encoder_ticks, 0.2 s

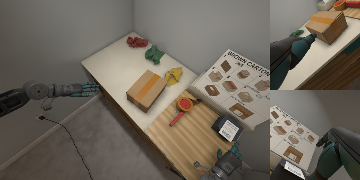R joints -24 76 -49 120 -64 -104 133, 311 -476 951, 68 -53 -50, 40 -30 87, 63, tips 15 -6 124, 15 100 125, 6 43 74, -10 40 66. L joints 61 94 -82 119 105 -35 -37, 426 357 1015, 4 -5 -100, -67 74 -6, 28, tips 56 -104 75, 26 -141 100, 4 -153 102, -18 -144 98. Torso joints 452. Base. Head 10 62. Camera 223 11 1597, 46 8 -88, 17 -98 0
1777,2912,1486,3416,1319,868,3566,63,15,-6,124,15,100,125,6,43,74,-10,40,66,2744,3113,1111,3397,3248,1651,1632,28,56,-104,75,26,-141,100,4,-153,102,-18,-144,98,452,0,0,2048,2161,2753

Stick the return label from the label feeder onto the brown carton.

1787,2893,1487,3389,1316,886,3570,45,15,8,124,15,87,125,6,43,75,-10,40,66,2744,3113,1111,3397,3248,1651,1632,28,55,-104,74,27,-144,96,5,-153,103,-18,-145,97,452,0,0,2048,2161,2753
